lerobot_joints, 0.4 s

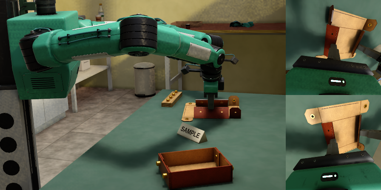R joints 103 36 -116 91 -67 55 55, 650 -138 46, 5 34 -94, 16 93 34, 0. L joints 87 18 -92 74 -79 72 45, 672 -14 45, -5 -33 -94, -15 -93 33, 0. Torso joints 569. Base. Camera 419 -1655 503, -1 97 -26, 100 0 -4
{"right_j1.pos": 103.0, "right_j2.pos": 35.9, "right_j3.pos": -115.7, "right_j4.pos": 91.0, "right_j5.pos": -67.2, "right_j6.pos": 55.4, "right_j7.pos": 55.1, "right_grip.pos": 0, "left_j1.pos": 87.1, "left_j2.pos": 17.6, "left_j3.pos": -92.0, "left_j4.pos": 73.9, "left_j5.pos": -78.5, "left_j6.pos": 72.1, "left_j7.pos": 44.6, "left_grip.pos": 0, "t1.pos": 568.9, "forward.pos": 0.0, "left.pos": 0.0, "turn_left.pos": 0.0}

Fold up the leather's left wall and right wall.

{"right_j1.pos": 102.4, "right_j2.pos": 35.1, "right_j3.pos": -115.6, "right_j4.pos": 90.5, "right_j5.pos": -67.4, "right_j6.pos": 54.9, "right_j7.pos": 55.5, "right_grip.pos": 0, "left_j1.pos": 86.8, "left_j2.pos": 16.9, "left_j3.pos": -92.2, "left_j4.pos": 73.7, "left_j5.pos": -78.9, "left_j6.pos": 71.7, "left_j7.pos": 45.1, "left_grip.pos": 0, "t1.pos": 568.9, "forward.pos": 0.0, "left.pos": 0.1, "turn_left.pos": 0.0}
